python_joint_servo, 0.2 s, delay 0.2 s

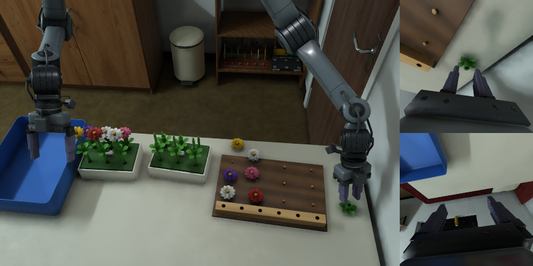R joints -13 19 -13 121 -8 -71 29, 450 -219 1041, 57 0 -82, 0 100 0, 94. L joints -1 31 25 51 -35 -35 29, 370 642 822, 32 14 -94, -40 91 0, 34. Torso joints 639. Base. Camera 964 294 1787, -64 -12 -76, -12 99 -5
right.servo_j([-0.228, 0.326, -0.222, 2.120, -0.136, -1.235, 0.513])
right.gripper.move(0.094)
left.servo_j([-0.022, 0.543, 0.435, 0.891, -0.614, -0.619, 0.509])
left.gripper.move(0.034)
torso.move(0.639)
base.move(0.000, 0.000, 0.000)

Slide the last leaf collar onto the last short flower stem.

left.servo_j([0.084, 0.555, 0.375, 0.689, -0.545, -0.531, 0.420])
